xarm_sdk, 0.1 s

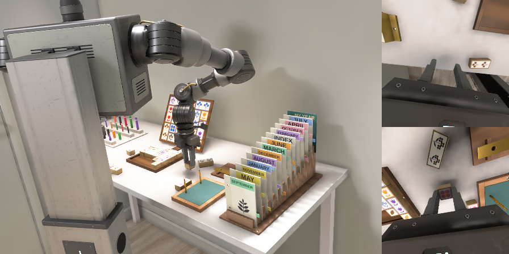R 333 -216 852, 1 0 -100, -57 -82 -1, 30. L 391 218 883, 0 0 -100, -59 -80 0, 44. Base. Camera -890 -581 1452, 91 25 -33, 23 -97 -11
right.set_servo_cartesian([333.3, -216.2, 851.8, -179.7, -0.2, -35.0])
right.set_gripper_position(232)
left.set_servo_cartesian([391.4, 218.0, 882.8, -180.0, 0.0, -36.4])
left.set_gripper_position(340)
base.move(0.0, 0.0, 0.0)

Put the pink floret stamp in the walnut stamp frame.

right.set_servo_cartesian([343.0, -175.6, 863.3, -180.1, 0.1, -33.9])
right.set_gripper_position(170)
left.set_servo_cartesian([391.6, 218.6, 882.3, -180.0, -0.1, -36.4])
